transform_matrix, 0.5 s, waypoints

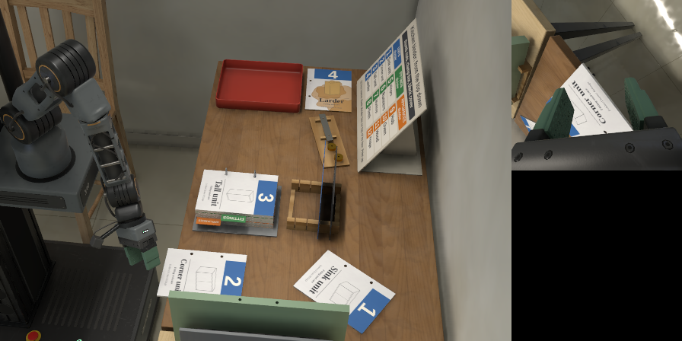R 378 -240 67, 28 -45 -85, -73 47 -49, 64. Base. Camera 772 -1216 1464, -8 68 -73, 99 12 0
matrix: -0.619 -0.734 0.281 0.378 -0.760 0.468 -0.451 -0.240 0.200 -0.493 -0.847 0.067; gripper: 0.064
base: 0.000 0.000 0.000

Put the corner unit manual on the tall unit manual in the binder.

matrix: -0.267 -0.607 0.748 0.388 -0.918 -0.076 -0.389 -0.245 0.293 -0.791 -0.537 0.056; gripper: 0.033
